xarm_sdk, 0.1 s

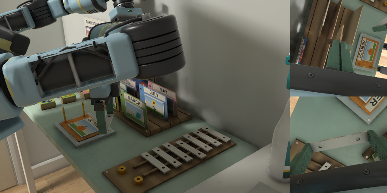R 393 -133 871, 0 0 -100, 64 77 0, 103. L 606 31 1027, -10 -51 -86, -98 -8 16, 1. Base. Camera 40 -853 1278, 52 76 -39, 81 -58 -5
right.set_servo_cartesian([392.8, -132.8, 871.1, 179.8, 0.1, 140.2])
right.set_gripper_position(799)
left.set_servo_cartesian([605.7, 31.3, 1026.9, 169.4, -29.5, -80.2])
left.set_gripper_position(7)
base.move(0.0, 0.0, 0.0)

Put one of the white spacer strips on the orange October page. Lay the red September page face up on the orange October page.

right.set_servo_cartesian([389.7, -95.9, 873.2, 179.8, 0.1, 130.6])
right.set_gripper_position(757)
left.set_servo_cartesian([580.1, 6.1, 1030.0, 160.5, -28.4, -72.4])
left.set_gripper_position(19)
base.move(-0.1, 0.0, 0.0)
